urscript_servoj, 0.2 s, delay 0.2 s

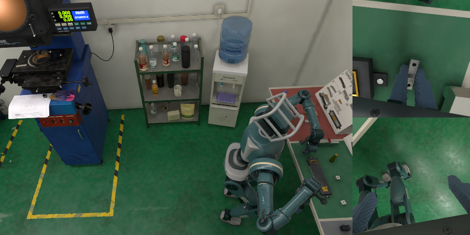R joints 13 94 25 135 -58 112 -116, 243 -332 212, 0 1 -100, -21 -98 -1, 110. L joints 92 46 -100 122 -93 82 -96, 370 156 17, -1 0 -100, -15 99 0, 11. Torso joints 335. Base. Camera -226 -1044 1654, -18 61 -77, 97 24 -3
servoj([0.2266, 1.6487, 0.4351, 2.3517, -1.0102, 1.9586, -2.0215]) # right
rq_move(0) # right
servoj([1.6138, 0.8053, -1.7442, 2.1261, -1.6148, 1.4383, -1.6714]) # left
rq_move(229) # left
set_torso([0.335])
set_base([0.000, 0.000, 0.0000])

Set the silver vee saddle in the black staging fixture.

servoj([0.2271, 1.6500, 0.4356, 2.3513, -1.0090, 1.9584, -2.0215]) # right
servoj([1.7117, 0.8407, -1.7023, 2.1436, -1.5002, 1.5013, -1.5970]) # left
rq_move(255) # left
